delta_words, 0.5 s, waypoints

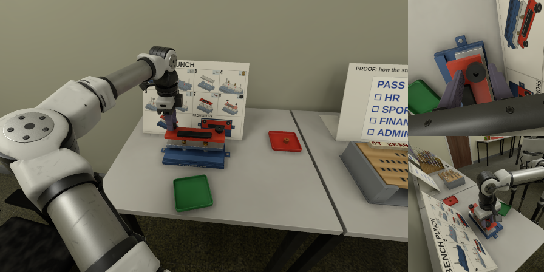R -115 402 549, 0 100 1, 12 -1 99, 39. Base. Head 5 40. Camera 516, 0 64 77, 100 0 0

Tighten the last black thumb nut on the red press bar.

R right 0 ccw 44 close 22 B500500500 E500500
